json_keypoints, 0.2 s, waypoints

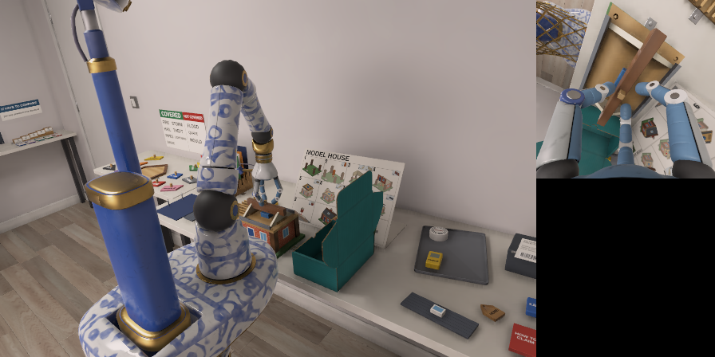R 424 177 964, -6 0 -100, 100 0 -6, 34, tips 0 -25 147, 21 13 146, -21 13 147. Base. Camera -447 -671 1548, 67 64 -38, 65 -75 -10
{"arm": {"points": [432.0, 176.9, 1083.3, 397.4, 177.4, 965.3, 451.1, 177.3, 961.8], "thumb": [0.0, -25.4, 146.7], "index": [21.1, 12.8, 146.5], "middle": [-21.1, 12.7, 146.6]}, "base": [0.0, 0.0, 0.000]}

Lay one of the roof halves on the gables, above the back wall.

{"arm": {"points": [434.3, 188.2, 1116.0, 393.9, 188.7, 998.4, 458.9, 188.6, 994.1], "thumb": [0.0, -30.5, 146.7], "index": [26.6, 15.8, 146.3], "middle": [-26.5, 15.8, 146.4]}, "base": [-0.1, -0.2, 0.000]}
